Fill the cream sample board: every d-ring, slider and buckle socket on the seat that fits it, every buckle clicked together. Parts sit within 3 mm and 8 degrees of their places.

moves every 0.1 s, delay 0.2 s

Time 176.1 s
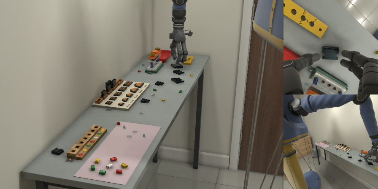C520 R550669847500600500530500405058t500459666i515539667m485540668e600497792

R502503498t500503499i500498500m500498500
R503500497t500501498i500499498m500498498
Rt500502500i500499500m500499500
Rt500504499i500496499m500497499
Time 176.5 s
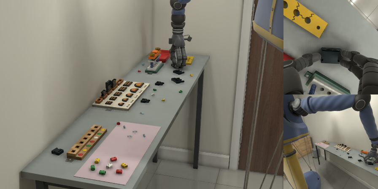C520 R550676847500600500530500405056t500460665i515538666m485538667e605507792

R502497499t500507499i500495500m500495500
R502497499500499500500i500495499
Rt500506498i500495498m500495498
hold
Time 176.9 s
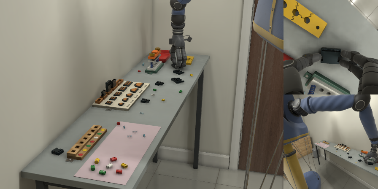C520 R550676847500600500530500405052t500462664i515537666m485537666e606508792

R503495498
R503494498
R502494499t500504498i500496498
R502494499
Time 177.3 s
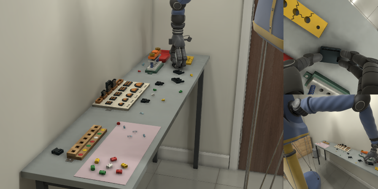C520 R550676847500600500531500405048t500464663i515536665m485534665e606508792

R502494499t500505498m500498499
R502491499t500505498m500498498
R502488499
R502480499i500495498e487484499
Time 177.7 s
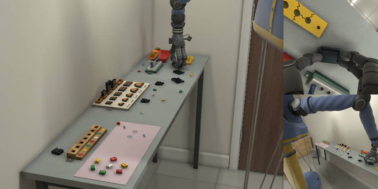C520 R550675847500600500531500405048t500464662i515536664m485534665e605507792

R502475497t500504498e482475497
R502477498
R502486498
R502494498
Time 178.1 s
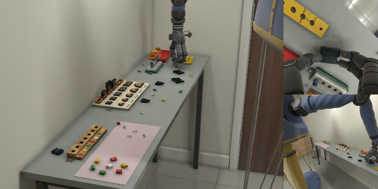C520 R550668848500600500531500405047t500465662i515535664m485534664e598495791

hold
hold
hold
hold
